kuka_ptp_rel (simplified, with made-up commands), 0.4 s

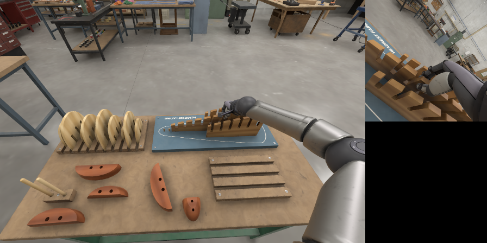R joints 103 50 62 82 -111 -37 49, 651 -229 145, 14 3 -99, 99 -1 14, 7, tips 13 27 104, 20 47 106, 6 47 105, -8 36 47. Torso joints 837. Base. Camera 132 -5 650, 69 -2 -72, -3 -100 0

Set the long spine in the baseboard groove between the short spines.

PTP_REL {A1 -0.66, A2 -2.52, A3 0.42, A4 -5.02, A5 6.00, A6 -1.27, A7 -5.86}
GRIP(0.0)
